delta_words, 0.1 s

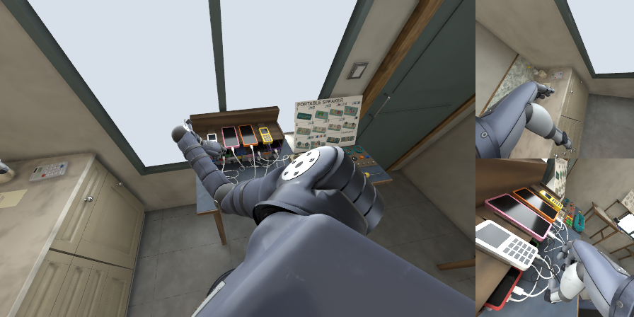R -112 611 524, 3 100 8, 99 -4 16, 27, tips 15 18 107, 16 77 108, 7 43 71, -10 41 62, -22 39 56. L -479 237 214, 0 100 0, 79 0 -61, 96, tips 15 12 123, 21 -106 124, 4 -106 125, -13 -107 122, -28 -104 102. Base. Head -53 50. Camera 756, 0 76 65, 100 0 0

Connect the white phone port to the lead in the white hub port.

R right 14 up 5 near 36 tipaway 1 ccw 6 open 1t501499499i500501499m500500503r500500501l500500502 L near 1 tipaway 0 B500500500
